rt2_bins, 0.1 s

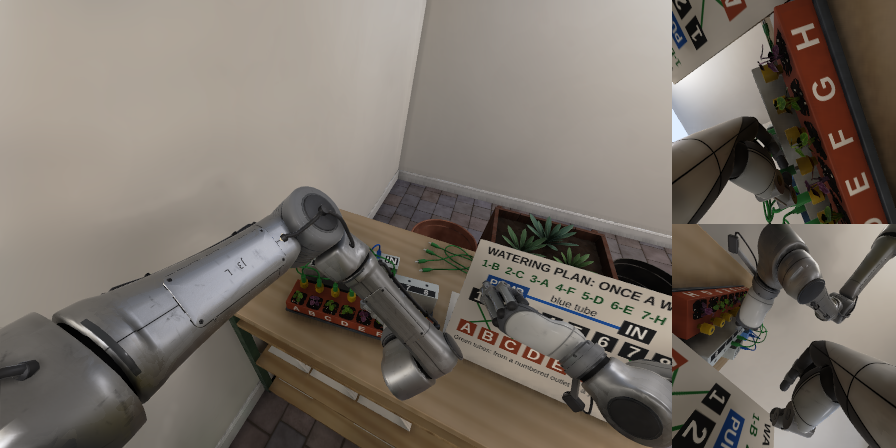R 503 -276 242, 98 3 -21, 1 97 23, 15, tips 15 29 134, 16 73 136, 7 47 80, -11 43 71. L 556 -23 95, 63 72 -30, -76 65 -4, 0, tips 18 -40 122, 20 -61 124, 7 -49 68, -11 -47 60. Base. Head 7 42. Camera 136 7 717, 74 10 -67, 13 -99 0

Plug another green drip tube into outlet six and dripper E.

0 128 128 128 128 128 128 218 128 128 128 128 128 128 128 128 128 128 128 128 128 128 127 128 128 128 254 128 128 128 128 127 129 128 128 128 128 128 128 128 128 128 128 128
